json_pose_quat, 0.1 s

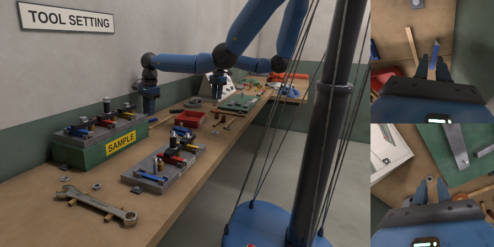R 434 -208 57, 0 0 -100, -94 34 0, 27. L 598 252 57, 7 -2 -100, 96 -27 7, 23. Base. Camera -14 1130 375, 41 -85 -33, -90 -44 3
{"right": {"position": [0.434, -0.208, 0.057], "rotation": [0.000, 0.575, -0.818, 0.000], "gripper": 0.027}, "left": {"position": [0.598, 0.252, 0.057], "rotation": [0.027, 0.798, 0.602, 0.020], "gripper": 0.023}, "base": [0.000, 0.000, 0.000]}

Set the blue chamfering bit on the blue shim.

{"left": {"position": [0.601, 0.253, 0.047]}}
